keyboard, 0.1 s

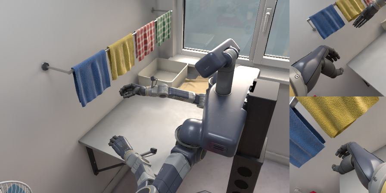R -179 750 1152, -86 15 -48, -50 -13 85, 35, tips 15 22 125, 21 72 125, 4 72 125, -13 73 122, -27 75 109. L -188 856 834, -41 71 57, 41 71 -58, 35, tips 15 -22 124, 21 -72 125, 4 -72 126, -13 -72 122, -28 -74 109. Base. Camera 1808, -4 56 83, 100 7 0

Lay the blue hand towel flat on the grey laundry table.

R> a4 r3 s3 k2 L> x1
